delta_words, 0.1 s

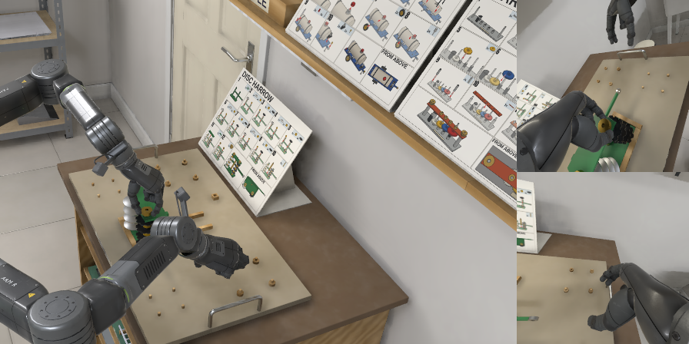R 0 995 1074, -6 91 42, 99 0 13, 69, tips 15 5 124, 24 89 125, 6 89 125, -10 41 66, -21 39 60. L -187 1005 1257, -1 100 0, -99 -1 11, 11, tips 17 -28 124, 16 -64 125, 7 -44 67, -9 -40 59, -21 -39 54. Base. Camera 1157, 5 56 82, 100 -9 0

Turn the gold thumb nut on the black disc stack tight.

R right 0 open 1t500500500m500500500r500500500l500500499 L right 2 up 1 away 2 cw 23 close 11t498490497i501510497m500500497r499499498l500500499 B500500500
